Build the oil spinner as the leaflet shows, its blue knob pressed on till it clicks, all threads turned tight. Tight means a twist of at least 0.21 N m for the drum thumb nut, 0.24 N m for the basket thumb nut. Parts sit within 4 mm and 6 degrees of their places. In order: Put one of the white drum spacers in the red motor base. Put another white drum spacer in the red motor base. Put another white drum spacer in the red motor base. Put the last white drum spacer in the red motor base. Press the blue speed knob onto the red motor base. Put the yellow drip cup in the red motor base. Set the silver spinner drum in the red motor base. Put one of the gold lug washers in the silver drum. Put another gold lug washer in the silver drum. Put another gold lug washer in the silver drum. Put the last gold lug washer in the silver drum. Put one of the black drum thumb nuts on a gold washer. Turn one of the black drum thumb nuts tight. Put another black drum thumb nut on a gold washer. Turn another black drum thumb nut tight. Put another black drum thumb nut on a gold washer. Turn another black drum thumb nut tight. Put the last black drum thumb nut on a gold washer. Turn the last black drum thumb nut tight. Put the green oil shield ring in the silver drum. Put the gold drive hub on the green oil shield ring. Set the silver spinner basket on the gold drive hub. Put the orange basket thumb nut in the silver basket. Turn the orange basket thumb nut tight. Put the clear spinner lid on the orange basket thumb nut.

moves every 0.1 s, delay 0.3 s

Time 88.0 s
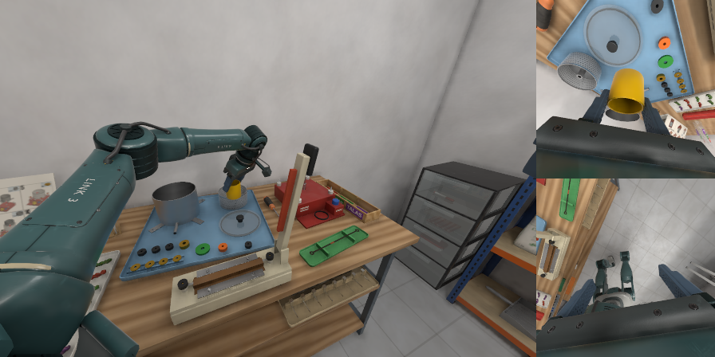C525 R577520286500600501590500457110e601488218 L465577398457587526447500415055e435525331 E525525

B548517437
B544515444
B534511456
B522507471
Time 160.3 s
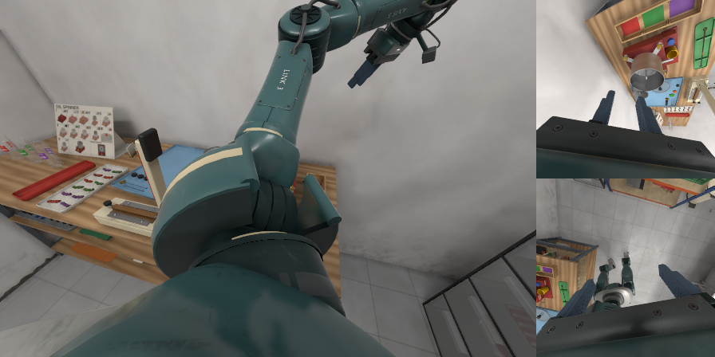C539 R591515199500600500518500402110e548483141 L562529398465585540425500434038e513504351 E579539

B461525546
B457528551
B453530556
B450532559
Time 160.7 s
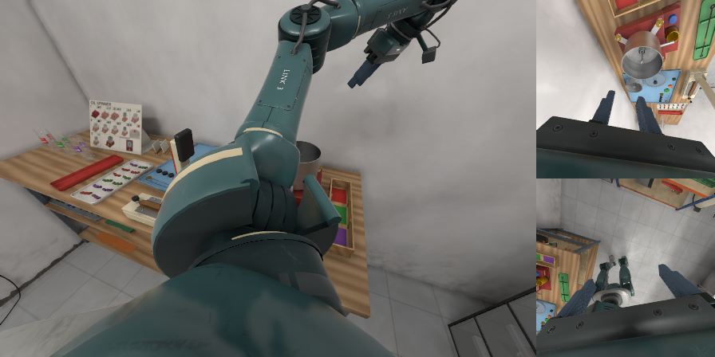C539 R591515199500600500518500402110e548483143 L562529398465585540425500434038e508504353 E579539

B449532561
B447533563
B447533563
B448533562
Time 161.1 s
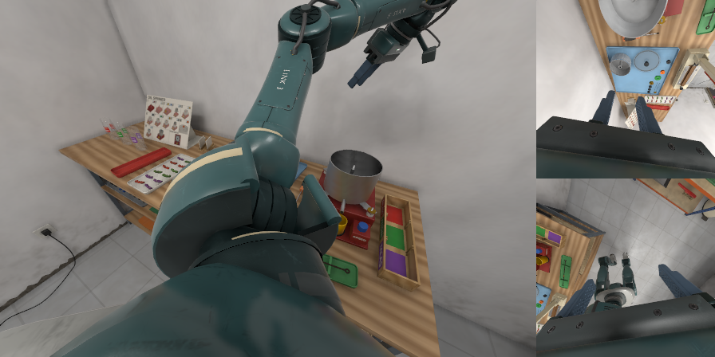C539 R591515199500600500518500402110e549483140 L562529398465585540425500434038e513504351 E579539

B451531559
B454529556
B458527550
B462524545
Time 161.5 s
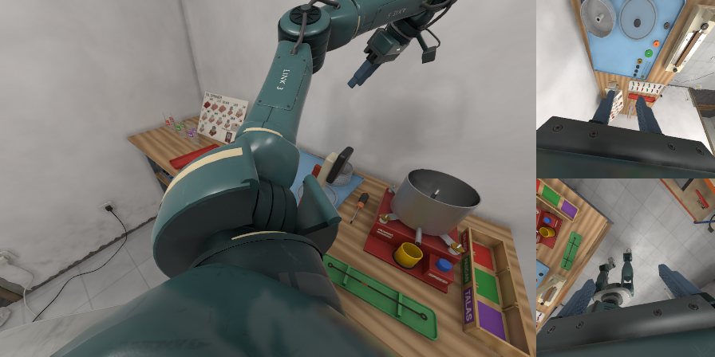C539 R591515199500600500518500402110e549483140 L562529398466585540425501434038e514504351 E579539

B468521539
B474517532
B481513524
B488509515
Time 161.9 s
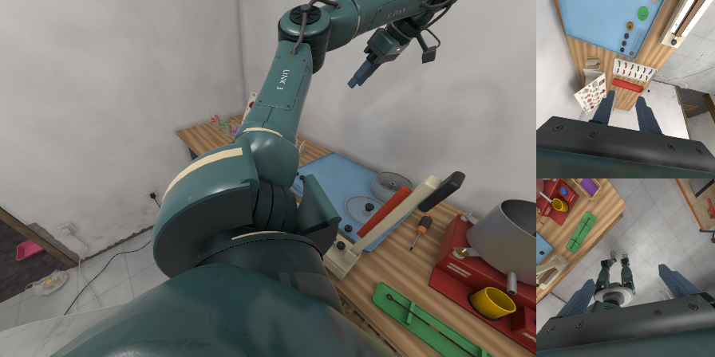C539 R591515199500600500518500402110e549482141 L562529398466585540425501434038e510504352 E579539

B495504507
hold
hold
hold
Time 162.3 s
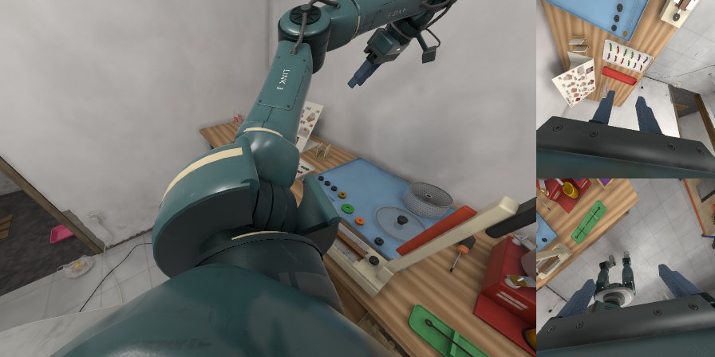C539 R591515199501600500518500402110e549483140 L562529398466585540425501434038e514504351 E579539

hold
hold
hold
hold
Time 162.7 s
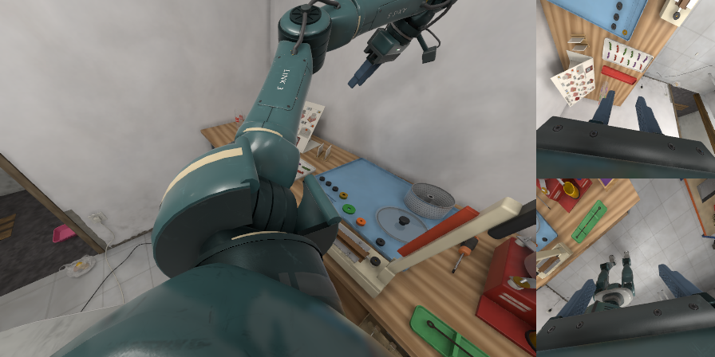C539 R591515199500600500518500402110e549483140 L562529398465585540425501434038e513504351 E579539

E494501
E474503
E442506
E410510
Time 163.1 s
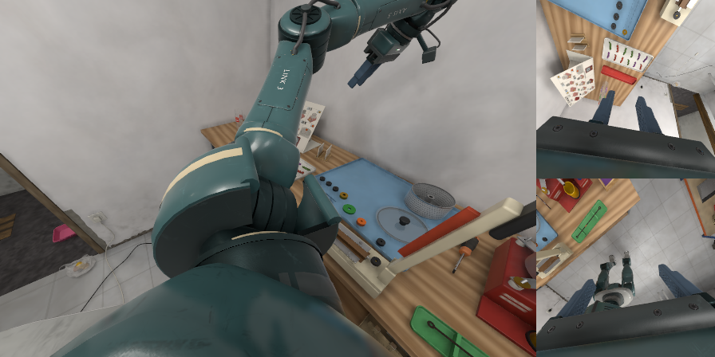C539 R591515200500600500519500402110e549483140 L562529398465585540425501434038e513504351 E579539

E389512
E386512
E402510
E434507
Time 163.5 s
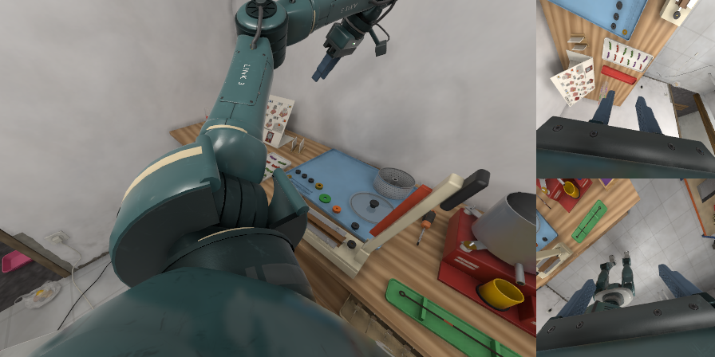C541 R595515225500600500544500410110e571482157 L516529409456585530445501417038e481503351 E564540

hold
hold
hold
hold
